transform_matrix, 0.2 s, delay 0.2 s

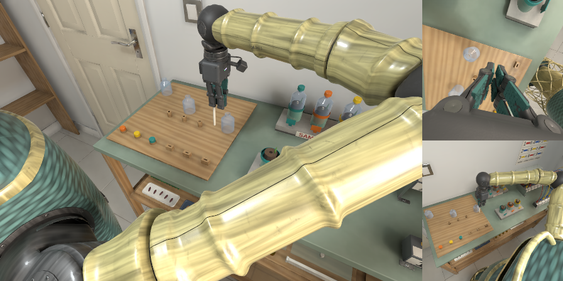R 616 -69 197, 1 0 -100, -99 -14 -1, 6. Camera 120 -429 627, 56 45 -70, 59 -81 -5
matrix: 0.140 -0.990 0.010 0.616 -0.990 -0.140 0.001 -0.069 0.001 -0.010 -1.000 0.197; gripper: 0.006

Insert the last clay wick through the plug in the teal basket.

matrix: 0.139 -0.990 0.006 0.609 -0.990 -0.139 -0.006 -0.173 0.007 -0.005 -1.000 0.206; gripper: 0.004
